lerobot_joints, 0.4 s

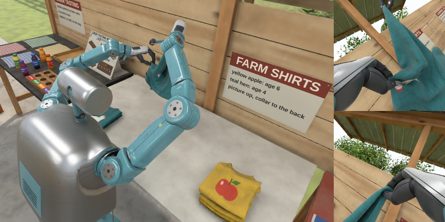R joints 155 27 -100 77 80 -35 59, 644 -40 567, 63 49 -60, 62 13 77, 0, tips 16 43 122, 21 56 125, 5 55 124. L joints 119 46 -69 99 69 -55 34, 652 138 367, 52 -27 -81, -72 38 -58, 1, tips 17 -41 123, 21 -57 125, 4 -57 124. Torso joints 165. Base. Camera -168 -683 906, 61 52 -60, 67 -74 4
{"right_j1.pos": 155.5, "right_j2.pos": 27.0, "right_j3.pos": -99.5, "right_j4.pos": 76.6, "right_j5.pos": 80.5, "right_j6.pos": -35.0, "right_j7.pos": 58.5, "right_grip.pos": 0, "right_thumb_x.pos": 15.5, "right_thumb_y.pos": 42.7, "right_thumb_z.pos": 122.1, "right_index_x.pos": 20.7, "right_index_y.pos": 56.3, "right_index_z.pos": 124.9, "right_middle_x.pos": 4.6, "right_middle_y.pos": 55.3, "right_middle_z.pos": 123.8, "left_j1.pos": 119.3, "left_j2.pos": 45.7, "left_j3.pos": -69.3, "left_j4.pos": 99.0, "left_j5.pos": 68.5, "left_j6.pos": -54.5, "left_j7.pos": 34.5, "left_grip.pos": 1, "left_thumb_x.pos": 16.6, "left_thumb_y.pos": -40.8, "left_thumb_z.pos": 122.6, "left_index_x.pos": 21.0, "left_index_y.pos": -57.4, "left_index_z.pos": 125.0, "left_middle_x.pos": 4.3, "left_middle_y.pos": -56.8, "left_middle_z.pos": 124.5, "t1.pos": 165.1, "forward.pos": 0.0, "left.pos": 0.0, "turn_left.pos": 0.0}

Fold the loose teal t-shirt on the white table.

{"right_j1.pos": 154.5, "right_j2.pos": 25.4, "right_j3.pos": -96.6, "right_j4.pos": 74.8, "right_j5.pos": 79.1, "right_j6.pos": -36.7, "right_j7.pos": 58.0, "right_grip.pos": 0, "right_thumb_x.pos": 16.8, "right_thumb_y.pos": 56.7, "right_thumb_z.pos": 116.0, "right_index_x.pos": 20.0, "right_index_y.pos": 44.6, "right_index_z.pos": 120.3, "right_middle_x.pos": 4.0, "right_middle_y.pos": 52.4, "right_middle_z.pos": 122.7, "left_j1.pos": 119.7, "left_j2.pos": 45.3, "left_j3.pos": -69.4, "left_j4.pos": 98.1, "left_j5.pos": 69.8, "left_j6.pos": -55.5, "left_j7.pos": 33.8, "left_grip.pos": 21, "left_thumb_x.pos": 15.4, "left_thumb_y.pos": -30.3, "left_thumb_z.pos": 123.9, "left_index_x.pos": 21.1, "left_index_y.pos": -63.5, "left_index_z.pos": 124.8, "left_middle_x.pos": 4.0, "left_middle_y.pos": -63.2, "left_middle_z.pos": 125.0, "t1.pos": 165.0, "forward.pos": 0.0, "left.pos": 0.1, "turn_left.pos": 0.0}
